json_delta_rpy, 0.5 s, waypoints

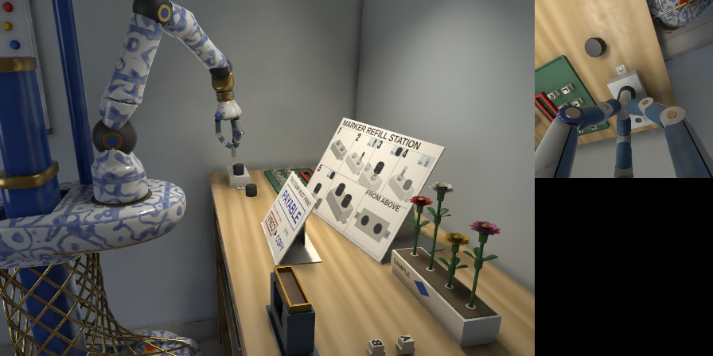R 395 249 161, 13 0 -99, -60 80 -8, 10, tips 0 -13 146, 10 7 146, -12 7 147. Base. Camera 267 -1120 488, 17 93 -31, 98 -18 0

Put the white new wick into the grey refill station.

{"arm": {"position": {"x": 22.5, "y": 105.7, "z": -32.3}, "rotation": {"roll": 0.8, "pitch": -0.2, "yaw": 4.7}, "grip": 0.00, "thumb": {"thumb_x": -1.0, "thumb_y": 12.9, "thumb_z": -7.0}, "index": {"index_x": -12.6, "index_y": -7.9, "index_z": -7.9}, "middle": {"middle_x": 14.2, "middle_y": -10.9, "middle_z": -9.1}}, "base": {"forward": 0.0, "left": 0.3, "turn_left": 0.0}}
